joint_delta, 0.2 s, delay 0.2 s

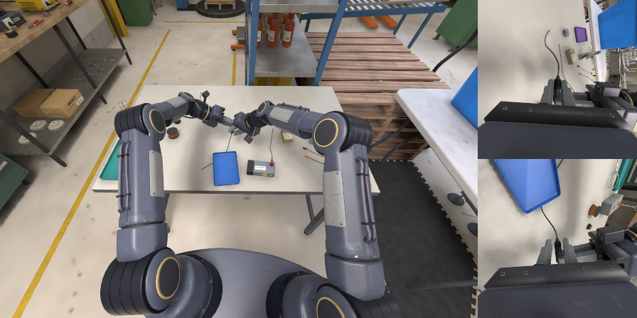R joints -15 69 5 59 19 33 0, 656 119 110, 25 62 -74, -8 78 62, 21. L joints 9 66 -3 50 43 64 138, 693 131 119, 22 -79 -58, -26 -62 74, 14. Torso joints 533. Camera 48 11 738, 59 8 -80, 14 -99 0

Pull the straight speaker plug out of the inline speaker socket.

R498506499493499501502479 L500500500500500500500486
